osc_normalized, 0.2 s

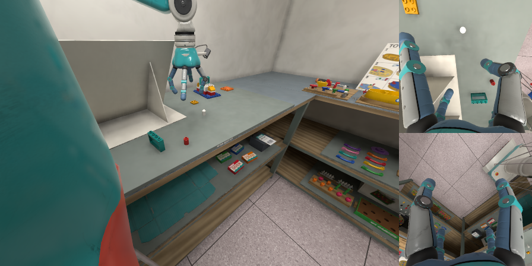R 455 -360 300, 0 0 -100, 1 100 0, 126, tips 0 -73 123, 72 0 123, 0 72 123, -72 0 123. L 386 454 134, 2 1 -100, 74 -67 1, 74, tips 0 44 123, 96 0 109, 0 -44 123, -95 0 110. Base. Head 52 34. Camera 131 69 274, 51 65 -57, 78 -62 0

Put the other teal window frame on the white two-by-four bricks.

[0.002, 0.000, -0.001, 0.000, 0.000, 0.000, -1.00, 0.000, 0.000, 0.000, 0.000, 0.000, 0.000, 0.000, 0.000, 0.000, 0.000, 0.000, 0.000, 0.000, 0.000, 0.000, 0.000, 0.000, 0.000, -0.18, 0.000, 0.000, 0.000, 0.000, 0.000, 0.000, 0.000, 0.000, 0.000, 0.000, 0.000, 0.000, -0.316, 0.005, -0.017, 0.000, 0.000]
